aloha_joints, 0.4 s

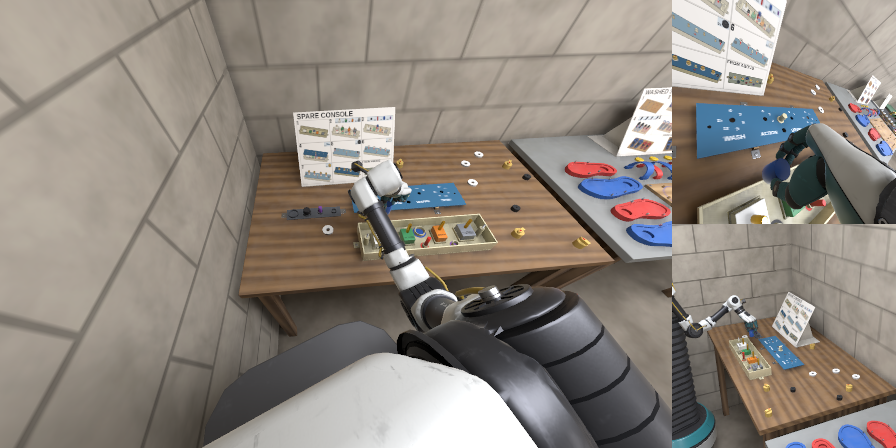R joints 15 18 99 -15 -96 59, 461 -418 136, 1 0 -100, 43 -90 0, 26, tips 15 26 124, 24 66 125, 6 67 125, -10 42 56, -22 41 51. Torso joints 428. Base. Head -25 52. Camera 61 -36 704, 55 -26 -79, -42 -91 0
[0.267, 0.309, 1.731, -0.266, -1.674, 1.024, 0.27, 0.015, 0.026, 0.124, 0.024, 0.066, 0.125, 0.006, 0.067, 0.125, -0.010, 0.042, 0.056, -0.022, 0.041, 0.051, 0.428, 0.000, 0.000, 0.000, -0.438, 0.909]

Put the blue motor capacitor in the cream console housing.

[0.174, 0.547, 1.730, -0.102, -1.810, 1.390, 0.11, 0.016, 0.034, 0.122, 0.023, 0.061, 0.124, 0.006, 0.064, 0.124, -0.010, 0.042, 0.056, -0.021, 0.041, 0.051, 0.428, 0.000, 0.000, 0.000, -0.435, 0.908]
